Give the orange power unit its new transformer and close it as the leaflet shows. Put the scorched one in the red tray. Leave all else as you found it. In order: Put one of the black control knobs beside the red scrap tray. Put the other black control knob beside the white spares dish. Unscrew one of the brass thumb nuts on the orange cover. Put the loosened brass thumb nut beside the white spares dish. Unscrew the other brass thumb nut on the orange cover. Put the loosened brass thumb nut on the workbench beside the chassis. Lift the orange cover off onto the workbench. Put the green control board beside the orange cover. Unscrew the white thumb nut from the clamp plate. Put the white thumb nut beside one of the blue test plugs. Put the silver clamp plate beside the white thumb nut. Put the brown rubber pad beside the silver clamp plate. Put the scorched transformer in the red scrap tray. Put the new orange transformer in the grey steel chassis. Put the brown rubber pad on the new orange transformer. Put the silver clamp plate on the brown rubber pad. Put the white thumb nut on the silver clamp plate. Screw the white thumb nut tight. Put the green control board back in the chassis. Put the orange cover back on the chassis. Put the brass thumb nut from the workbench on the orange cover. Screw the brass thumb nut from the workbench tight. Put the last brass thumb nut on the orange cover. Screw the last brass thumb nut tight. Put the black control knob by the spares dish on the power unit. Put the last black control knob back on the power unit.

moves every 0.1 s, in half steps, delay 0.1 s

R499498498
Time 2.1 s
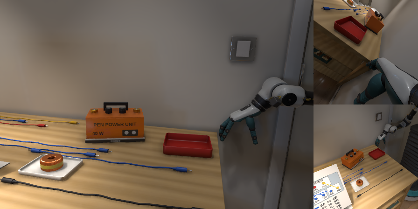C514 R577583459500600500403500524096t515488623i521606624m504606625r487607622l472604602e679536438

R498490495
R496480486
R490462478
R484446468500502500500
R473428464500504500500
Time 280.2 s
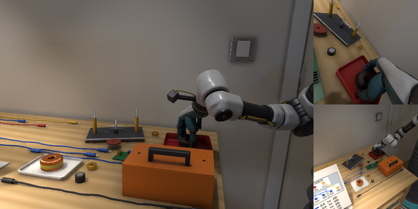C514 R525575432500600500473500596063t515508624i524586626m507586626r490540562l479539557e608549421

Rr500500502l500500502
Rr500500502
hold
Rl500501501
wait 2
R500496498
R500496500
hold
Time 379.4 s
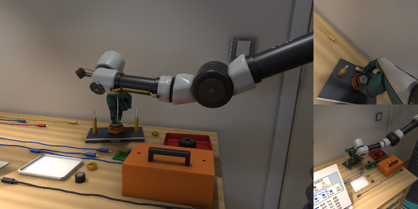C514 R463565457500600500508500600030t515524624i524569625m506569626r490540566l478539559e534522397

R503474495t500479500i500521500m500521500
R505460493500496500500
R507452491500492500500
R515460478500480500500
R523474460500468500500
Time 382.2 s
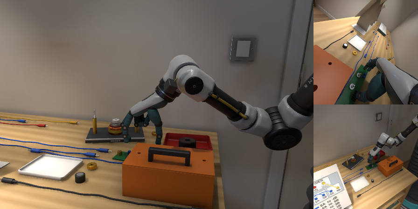C514 R490565410500600500402500520074t515502624i524591625m506591626r490540566l478539559e585554409

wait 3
R499508492500508500500
R498520486500516500500
R497534482502518500500
R500540486502514500500
R501538492
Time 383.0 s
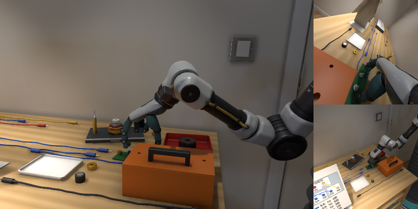C514 R489570407500600500404500529074t515502624i524591625m506591626r490540566l478539559e584558402

R502530498
R500522498
R502516498
R502508498
hold
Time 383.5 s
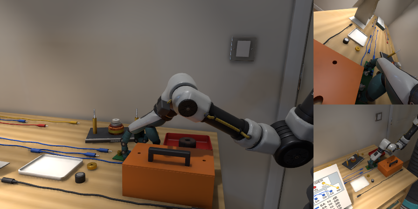C514 R489577407500600500405500531074t514502624i524591625m506591626r490540566l478539559e586561397

Rt501500500
hold
hold
Rt501513500i500488500m500488500
hold
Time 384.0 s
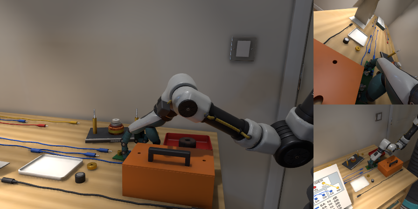C514 R489577407500600500405500531073t514502624i524590625m506591626r490540566l478539559e586561397

Rt501503500i500499500m500497500
Rt501504500i499502500m500500499r500500499
Rt501511500i499498500m500497499r500500497l501500497
Rt501516500i499494500m500493499
Rt501515499i500494500r500500497
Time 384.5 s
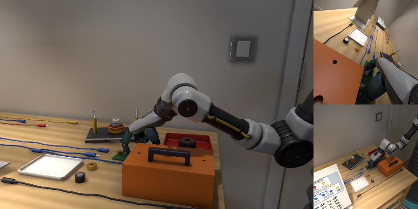C514 R490577407500600500405500531060t514510624i523584626m506585625r490540564l479539558e586561397

Rt502517498i500490499m500489498r500500497l501501498
Rl501501498
Rm500488498r500500497l500500498
Rt501517498m500489499l500500498
R502486498t501518498r500501497l500500498
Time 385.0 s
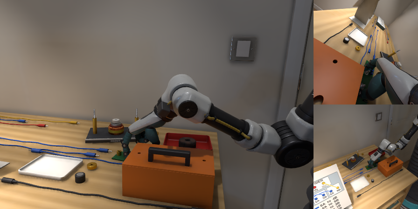C514 R490577407500600500405500531057t515511624i525582625m506584625r490540560l479540554e586561397

R500470498
R498450502500498500500m500490498l500501498
R493434509500494500500
R481422535500486500500i498492500r499501499
R467414563500476500500
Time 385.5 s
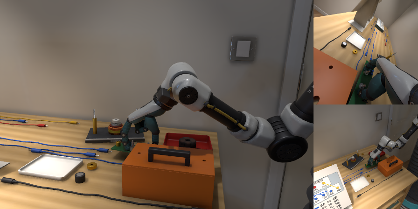C514 R489568408500600500404500529057t515511624i524582625m506584625r490541557l478541551e583559400

R454416589500472500500
R446426603500470500500r500502499l500501499
R441440611500470500500
R438454616500470502500
R439466614500472502500
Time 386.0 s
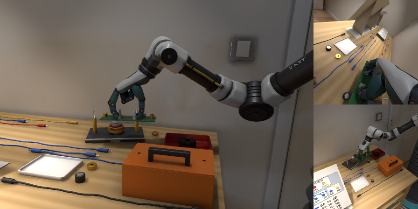C514 R476552432501600500400501505057t515511624i524582626m506584625r490543556l478542550e574539424

R442476607500474502500
R453486585500478502500
R466492559500484502500
R482496533
R494496513502496502500
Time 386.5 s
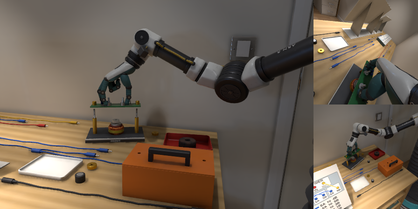C514 R464548453500600499401500487057t515511624i524582626m506584625r490543556l478542550e557525425

hold
Rt500518498
hold
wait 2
R503496495
R505496495
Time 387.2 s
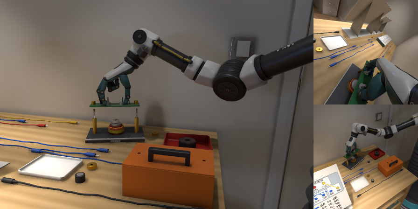C514 R463548454500600500401500486057t515511624i524582626m506584625r490543556l478542550e555523424

hold
hold
hold
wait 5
R504504497504498501500
R504514497507496503500
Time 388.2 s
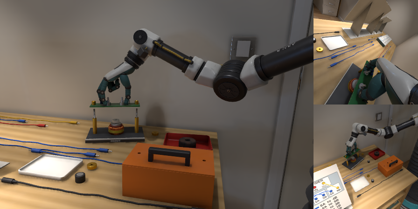C514 R464548454500600500401500486057t515511624i524582626m506584625r490543556l478542550e555524424

R504518497t499518498m501491499
R504514497
hold
hold
R502500498
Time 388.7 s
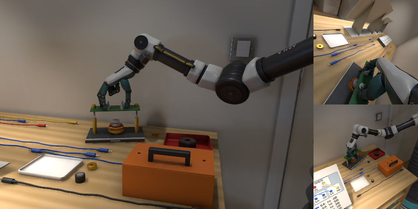C514 R464552454499600503401499484058t514511624i524583626m506584626r490543556l478542550e557526424

hold
hold
hold
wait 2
R502490498t501517498m501490498
R502482498
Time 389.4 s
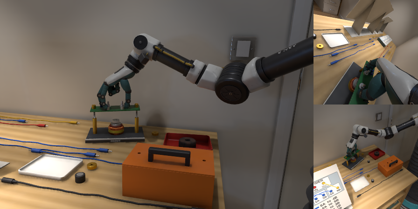C514 R464552454499600503401500484058t514511624i524582626m506584626r490543556l478542550e556525424

R502474498
R504472497
hold
R504488497t502518498i498492499
hold
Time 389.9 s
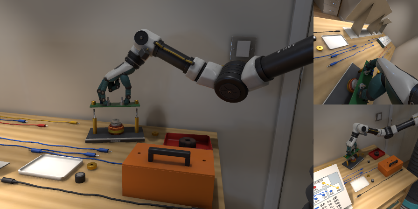C514 R464548454499600503401499484058t514511624i524582626m507584626r490543556l478542550e556524425

hold
hold
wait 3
R502508498
R502518498500502500500
R504522497
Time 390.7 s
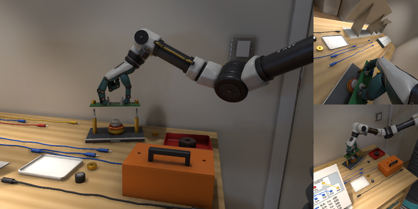C514 R464548454498600503401499484058t514511624i524582625m507584626r490543556l478542550e556524425

R504514497
R502506498
hold
hold
hold
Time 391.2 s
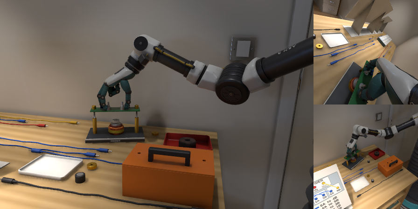C514 R464553454499600503401499485058t515511624i524582625m507584626r490543556l478542550e557526424

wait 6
R504514497
R504532497
R504540497
R502528498
R502512498
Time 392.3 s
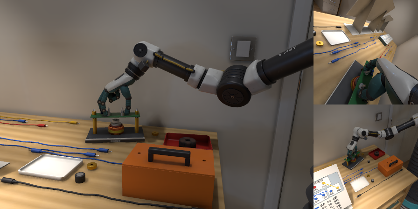C514 R464559454499600502401499485058t515510624i524582625m507584625r490543556l478542550e558527423

hold
R504496497
hold
hold
Rt501509500i499496500m500495500
Rt500499500i500499500m500499500
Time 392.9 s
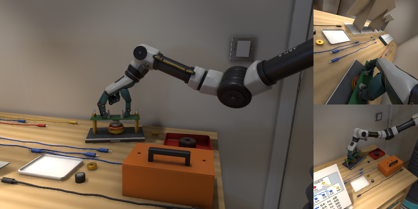C514 R464560454499600503401499485058t515511624i524582625m507584625r490543556l478542550e558528423

Rt500498500i500502500m500502500
Rt500496500i500504500m500504500
Rt500493500i500509500m500508500r500499502l500499501
Rr500500504l501498505
Rt500495500i500504500m500503500r500499504l500499504
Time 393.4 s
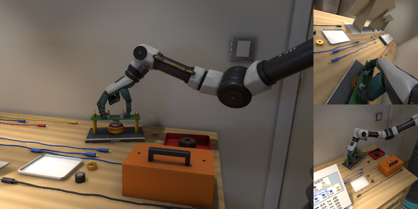C514 R464560454499600503401499485068t515505625i524587626m506589626r490543556l478542551e558528423

Rt500499500r500497504l501499506
Rm500499500r500497504
Rr500499504l501499504
Rr500501503
Rr500500502
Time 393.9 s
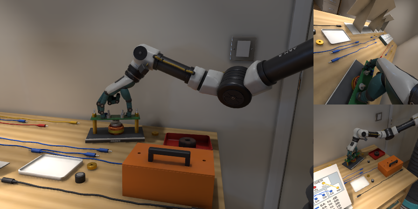C514 R464560454499600503401499485075t514502625i524591626m506592626r490540563l479540558e558528423

Rr500500502
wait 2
R502476498
R502456498
R502442498
R504448497
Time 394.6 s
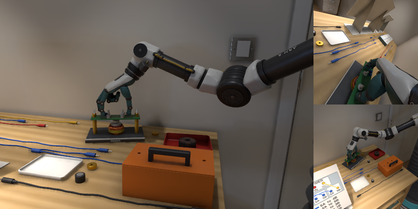C514 R464557454499600503401499485075t514502625i524591626m506591626r490540566l479539559e557527424

R504464497
hold
hold
hold
R505484491500494500500t501505500i500495500m500494500
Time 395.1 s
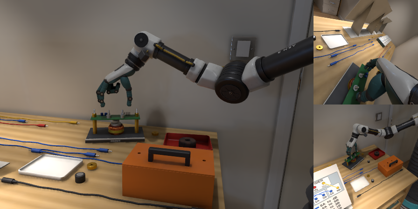C514 R464550454499600503401499485075t514502625i524591626m506591626r490540566l479539559e557525424

R511472480500488500500t501511500i500489500m500488500
R527468450500476500500t500511500i500489500m500488500
R545476417500464500500t500511500i500489500m500488500
R557486391500454498500t500510500i500488500m500487500
R562492380500452498500t500509500i500488500m500494500
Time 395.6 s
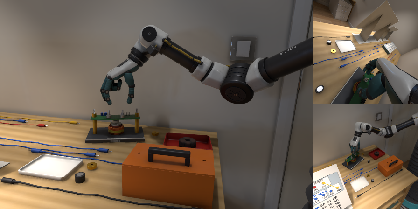C514 R469545443498600503406499467046t515515625i524577626m506576626r490540566l479539559e561526427

R563496374497450496500t500510500i500494500m500494500
R565498374497450496500t500501499m500497499
R563498376498450498500t500508498i499494499m500493498r500500498l500500499
R563498376498450498500t500502499i500497499m500498499r500500499l500499500
R563496376497450496500t501510499i499495499m500496499r500500498l500500499
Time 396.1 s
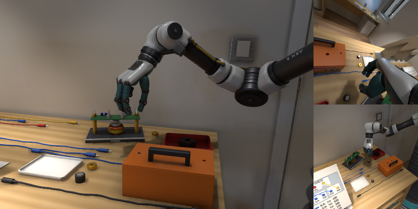C514 R485545414499600502427501432024t515526623i523565625m506565624r490540565l479539559e573529432

R565496372497450496500t500499501i500503500m500502501r500500501l500500501
R565498372498450498500t500503500i500499500m500499500r500500501l500501500
R563498374498450498500t499496501i501503501m500503501l500500501
R560498380498452498500
R553498389498456498500
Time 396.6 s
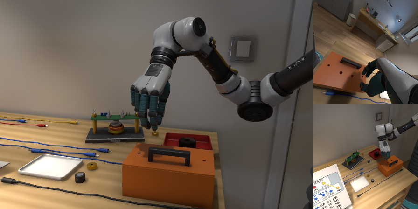C514 R500545384499600501460501408023t515528624i524566625m506566625r490540566l478539559e572539424

R539502418498466498500i500501500
R525506448498478498500
R513504476
hold
R502498498500498500500
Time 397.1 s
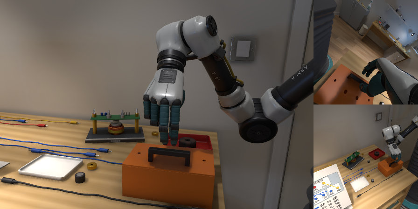C514 R507547370500600500480500402026t515526624i524567626m506567625r490540566l478539560e568549408

hold
R501496496
hold
hold
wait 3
R502514498
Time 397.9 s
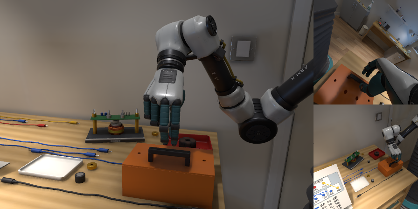C514 R507547370500600500481500402026t515526624i524567626m506567625r490540566l478539560e568549407

R502528498
R502534498
R502528498
R500522498
R502516498
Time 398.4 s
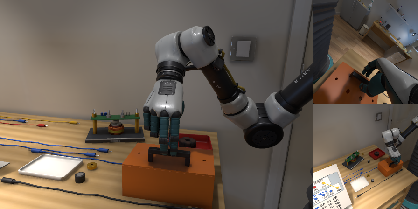C514 R507553370500600500481500402026t515526624i524567626m506567625r490540566l478539560e571551406

R502508498
R502502498
hold
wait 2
Rt500505500i500494500m500495500
hold
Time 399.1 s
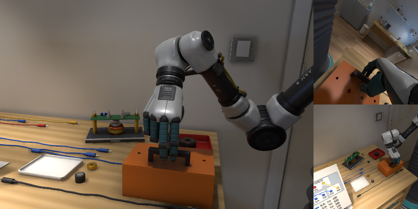C514 R507555370500600500481500402026t515526624i524567626m506567625r490540566l478539560e572553404

Rt500505500i500494500m500495500
Rt500504500i500494500m500495500
Rt500504500i500494500m500495500
Rt500504500i500499500m500495500
Rt500502499i499497499m500499499
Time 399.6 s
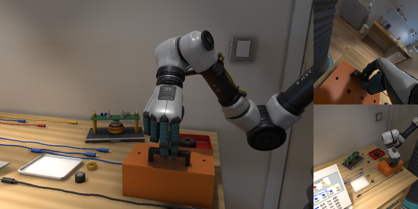C514 R507555370500600500481500402012t515532625i524559626m506560626r490540566l478539560e572553404

Rt502518493i498489496m499492496r500500499l501500499
Rt504534484i496481492m499484491r500500497l501500497
Rt506543475i495476489m499479488
Ri495476488r500500497l501500497
Rt506542475m498479488r500500497l501501497
hold
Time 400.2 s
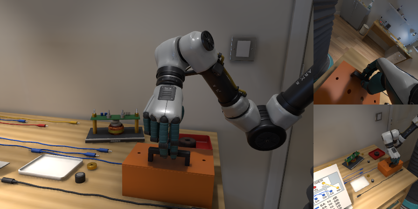C514 R507555370500600500481500402007t514535624i523558626m505558625r490540563l479539557e572553405

Rr500500497l500500498
Rl500500498
R502494498r500501497l500500498
R502488498
R502478498
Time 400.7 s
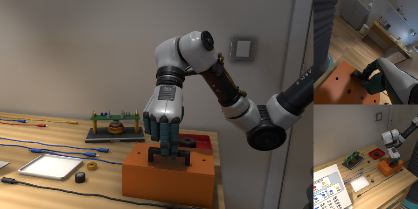C514 R507555370500600500481500402007t515535624i523558626m507558625r490540558l479540553e572553405

R502466498r499501499l500501499
R502458498500502500500
R502450498500510500500
R500446500500520500500r500501499l500501499
R499436504500534500500
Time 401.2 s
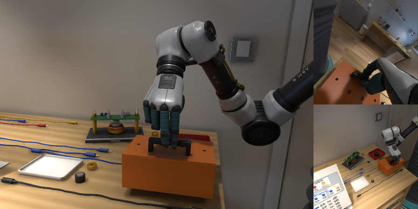C514 R507548370500600500479500402007t515535624i523557625m507558625r490541557l478541552e569550407

R496428513502546500500
R488422528502556500500
R482426543500560500500
R474436558500564500500
R467450569500564500500
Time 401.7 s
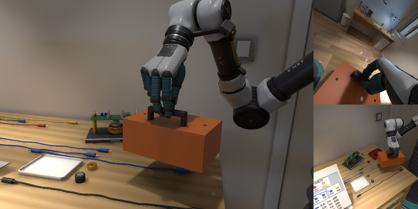C514 R505532375500600500443500418007t515535624i523557625m507558625r490542556l478542551e567540418

R464466574500564502500
R463478578502564502500
R463488580502564500500
R461492582502562500500
R461494582502562500500
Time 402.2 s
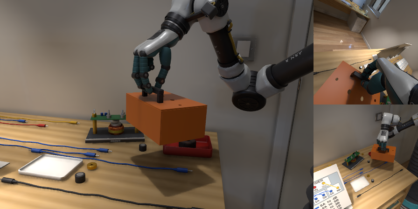C514 R496525394500600500409500459007t515535624i523557625m507558625r490542556l478542551e570532428

R461496582502564500500
R463496582502564500500
R463496582502564500500
R463496582502564500500
R463498582502564500500
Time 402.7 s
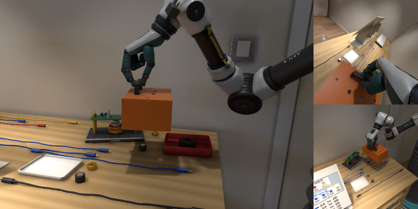C514 R486525415500600499401500511007t515535624i523557625m507558625r490542556l478542551e565534424

R463498582502564500500
R463496582502564500500
R461496582502564498500
R461496582502564498500
R463498580502564500500
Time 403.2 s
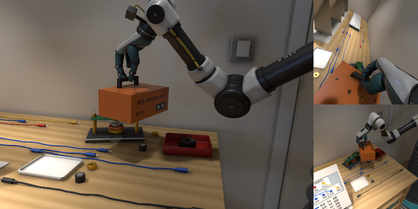C514 R476525436500600499421500561007t515535624i523557625m507558625r490542556l478542551e552532413

R463496580504562499500
R463498580502562500500
R464498576502560500500
R469500565502554500500
R475500550502544500500
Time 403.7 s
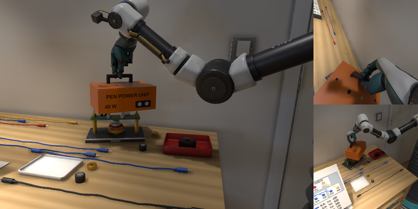C514 R466525456500600499462500593007t515535624i523557625m507558625r490542556l478542551e538520406

R482500533502530500500
R492500517502518500500
R497498505502510500500
R502496500500504500500
hold
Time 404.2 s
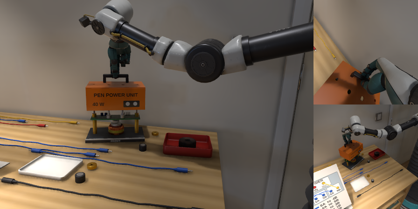C514 R462527465500600501486499599007t515535624i523557625m507558625r490542556l478542551e531508403

hold
Rt507542475i496477489m497478487r500501500
hold
hold
R503494495
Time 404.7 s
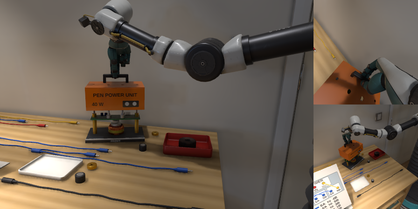C514 R462527465500600500486500599007t515535624i523557626m507558625r490543556l478542551e531508403

hold
hold
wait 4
R504504497496500501500
R504514497494500501500
R504524497
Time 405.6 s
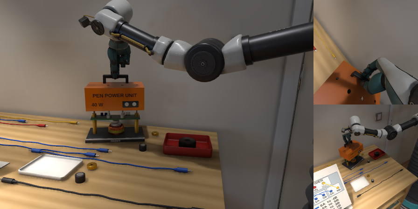C514 R462528465500600499486501599007t515535624i522558626m507558625r490543556l478542551e531508403

R504528497
R503532495
R503532495
R504532497
R504532497
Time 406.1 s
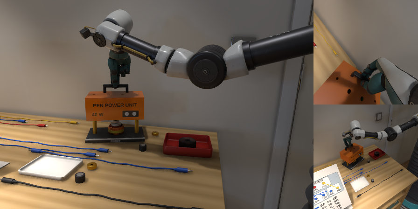C514 R462536465500600498486502599007t515535624i522558626m507558625r490543556l478542551e533512404

R504532497
R504528497
R504522497
R504516497
R502512498
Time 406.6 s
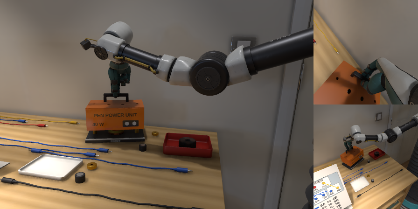C514 R462544465500600498486502599007t515535624i522558626m507558625r490543556l478542551e534516404

R502510498
R504504497
hold
hold
hold
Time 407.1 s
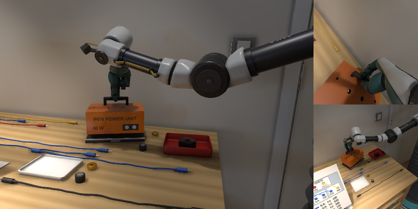C514 R462547465500600498486502599007t515535624i522558626m507558625r490543556l478542551e535517404

hold
hold
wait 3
R502498498
R502500498498498502500
R501504496
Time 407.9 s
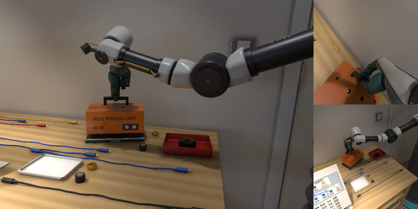C514 R462547465500600498486502599007t515535624i522558626m507558625r490543556l478542551e535517404

R504504497t506542476m498478487
R504506497
R504506497
Ri497477489m499479488
hold
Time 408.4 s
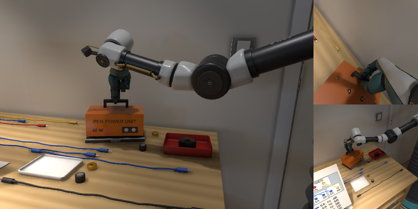C514 R461550465499600497485503599007t515535624i522558626m506557625r490543556l478542551e536519404

hold
hold
hold
hold
R504500497
R504504497
